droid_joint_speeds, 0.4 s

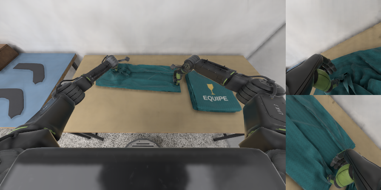R joints 69 41 -85 72 67 -60 30, 576 -257 28, -29 -4 -96, 95 10 -29, 23, tips 15 27 124, 21 66 125, 4 66 125, -13 66 122, -28 68 109. L joints 60 20 -65 53 16 -57 66, 713 228 46, 19 8 -98, -91 -36 -21, 21, tips 15 -29 125, 21 -65 125, 4 -65 125, -12 -65 122, -27 -67 109. Torso joints 442. Base. Head 0 57. Camera 95 -1 597, 54 0 -84, 0 -100 0

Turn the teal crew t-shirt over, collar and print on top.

[-0.01, -0.04, 0.02, -0.08, -0.03, 0.07, -0.03, 0.64, -0.001, -0.013, 0.000, 0.000, 0.009, 0.000, 0.000, 0.009, -0.001, 0.000, 0.012, 0.000, 0.000, 0.010, 0.000, 0.03, -0.04, 0.01, -0.14, 0.02, 0.11, -0.06, 0.65, 0.000, 0.008, 0.001, 0.000, -0.011, 0.000, 0.000, -0.011, 0.000, 0.000, -0.011, 0.000, 0.000, -0.012, 0.000, 0.000, 0.000, 0.000, 0.000, 0.00, 0.00]
